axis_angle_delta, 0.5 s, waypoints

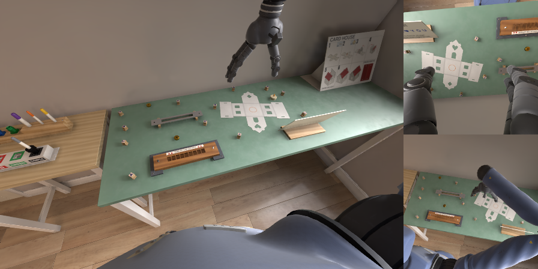R 639 -285 1083, -1 1 -100, 0 100 1, 152, tips 0 -92 177, 15 90 178, -15 90 178. Base. Camera 136 -21 1383, 61 -8 -78, -14 -99 -1

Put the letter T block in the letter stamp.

position: -0.6 0.5 0.5
base: -9.7 4.3 7.1
